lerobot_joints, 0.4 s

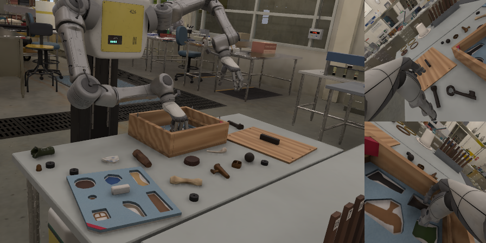R joints 42 17 -82 107 3 -95 96, 498 59 46, 3 1 -100, 100 -4 3, 5, tips 17 37 121, 22 68 122, 7 49 68, -11 47 60. L joints 70 120 -104 126 -119 21 -137, 378 483 214, 0 0 -100, -100 0 0, 104, tips 9 10 133, 25 -112 135, 6 -113 135, -11 -113 131. Torso joints 795. Base. Camera 1472 -844 529, -69 66 -30, 66 74 10
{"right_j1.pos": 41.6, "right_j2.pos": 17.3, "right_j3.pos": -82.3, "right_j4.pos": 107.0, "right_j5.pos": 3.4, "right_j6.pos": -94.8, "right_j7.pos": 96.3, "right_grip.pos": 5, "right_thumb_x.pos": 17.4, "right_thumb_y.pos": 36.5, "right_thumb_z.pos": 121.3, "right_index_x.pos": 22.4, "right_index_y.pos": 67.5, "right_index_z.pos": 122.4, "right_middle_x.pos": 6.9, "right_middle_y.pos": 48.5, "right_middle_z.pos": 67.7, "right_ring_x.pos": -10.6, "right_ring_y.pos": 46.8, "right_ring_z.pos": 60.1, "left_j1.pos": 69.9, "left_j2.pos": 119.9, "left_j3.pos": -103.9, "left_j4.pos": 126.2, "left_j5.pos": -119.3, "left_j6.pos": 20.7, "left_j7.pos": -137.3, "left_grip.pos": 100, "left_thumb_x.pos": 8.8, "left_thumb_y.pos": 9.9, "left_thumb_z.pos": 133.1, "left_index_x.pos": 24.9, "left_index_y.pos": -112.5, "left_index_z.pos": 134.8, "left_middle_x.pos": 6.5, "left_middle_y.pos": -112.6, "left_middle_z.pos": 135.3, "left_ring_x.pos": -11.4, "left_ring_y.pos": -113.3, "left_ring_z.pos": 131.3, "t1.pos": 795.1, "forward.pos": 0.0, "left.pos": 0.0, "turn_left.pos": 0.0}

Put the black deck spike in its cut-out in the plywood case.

{"right_j1.pos": 41.1, "right_j2.pos": 17.3, "right_j3.pos": -82.7, "right_j4.pos": 106.1, "right_j5.pos": 2.8, "right_j6.pos": -93.8, "right_j7.pos": 96.4, "right_grip.pos": 0, "right_thumb_x.pos": 28.4, "right_thumb_y.pos": 60.6, "right_thumb_z.pos": 110.4, "right_index_x.pos": 22.4, "right_index_y.pos": 46.0, "right_index_z.pos": 111.0, "right_middle_x.pos": 6.9, "right_middle_y.pos": 47.9, "right_middle_z.pos": 67.9, "right_ring_x.pos": -10.6, "right_ring_y.pos": 46.1, "right_ring_z.pos": 60.2, "left_j1.pos": 69.9, "left_j2.pos": 119.8, "left_j3.pos": -104.0, "left_j4.pos": 126.1, "left_j5.pos": -119.4, "left_j6.pos": 20.7, "left_j7.pos": -137.2, "left_grip.pos": 100, "left_thumb_x.pos": 8.8, "left_thumb_y.pos": 9.9, "left_thumb_z.pos": 133.1, "left_index_x.pos": 24.9, "left_index_y.pos": -112.5, "left_index_z.pos": 134.8, "left_middle_x.pos": 6.5, "left_middle_y.pos": -112.6, "left_middle_z.pos": 135.3, "left_ring_x.pos": -11.4, "left_ring_y.pos": -113.3, "left_ring_z.pos": 131.3, "t1.pos": 795.4, "forward.pos": -0.1, "left.pos": 0.1, "turn_left.pos": 0.0}
